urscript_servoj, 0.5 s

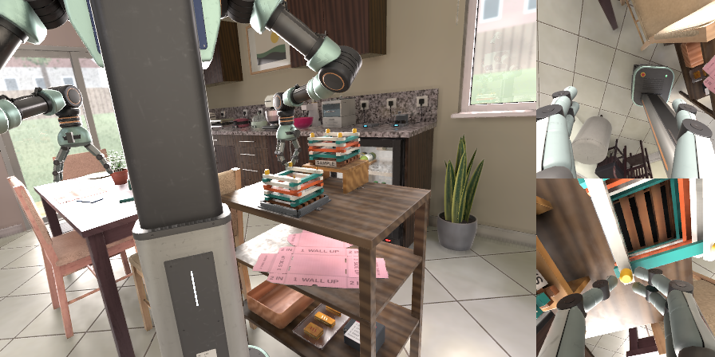R joints -24 48 112 44 -81 -89, 311 -409 146, 0 0 -100, -26 97 0, 21, tips 0 -20 146, 12 20 147, -12 17 146. L joints -29 35 138 31 -102 116, 260 299 220, 0 0 -100, 0 -100 0, 126, tips 0 75 145, 12 -74 147, -12 -74 147. Torso joints 929. Base. Camera -769 -44 385, 94 -24 -26, -27 -96 -9
servoj([-0.4275, 0.8463, 1.9540, 0.7657, -1.4083, -1.5451]) # right
rq_move(213) # right
set_thumb([0.000, -0.020, 0.146]) # right
set_index([0.012, 0.020, 0.147]) # right
set_middle([-0.012, 0.017, 0.146]) # right
servoj([-0.5018, 0.6150, 2.4064, 0.5439, -1.7827, 2.0253]) # left
rq_move(0) # left
set_thumb([0.000, 0.075, 0.145]) # left
set_index([0.012, -0.074, 0.147]) # left
set_middle([-0.012, -0.074, 0.147]) # left
set_torso([0.929])
set_base([0.000, 0.000, 0.0000])

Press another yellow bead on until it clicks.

servoj([-0.4092, 0.9942, 1.8618, 1.0716, -1.3388, -1.6188]) # right
rq_move(208) # right
set_thumb([0.000, -0.021, 0.146]) # right
set_index([0.012, 0.020, 0.146]) # right
set_middle([-0.012, 0.020, 0.147]) # right
set_base([0.000, 0.000, 0.0001])
